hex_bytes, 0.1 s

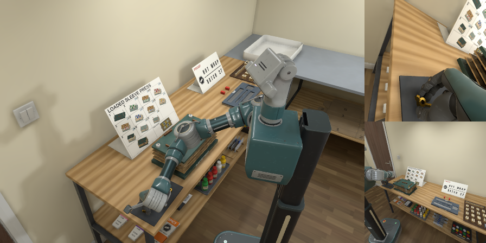R -157 1041 714, 0 100 1, -39 -1 92, 16, tips 15 31 124, 24 64 126, 6 61 125, -10 40 66, -21 39 60. Base. Camera 1062, 0 61 79, 100 0 0

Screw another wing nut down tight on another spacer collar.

7FD7FF7F6800800800FFF80080E8008027F38018007F0801800800800800800800800800800
